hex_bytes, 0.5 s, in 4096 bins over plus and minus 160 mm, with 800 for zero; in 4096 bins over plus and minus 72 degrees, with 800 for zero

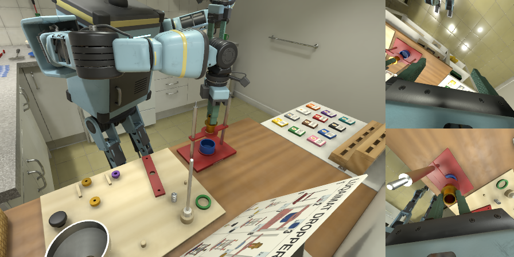R 85 331 563, 0 100 0, 20 0 -98, 30. L 107 139 889, 0 100 0, 49 0 87, 110. Base. Camera 488, 4 56 83, 100 -6 0

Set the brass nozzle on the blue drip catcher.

8057FD8A9800800800CDC800800800800800800000800800800
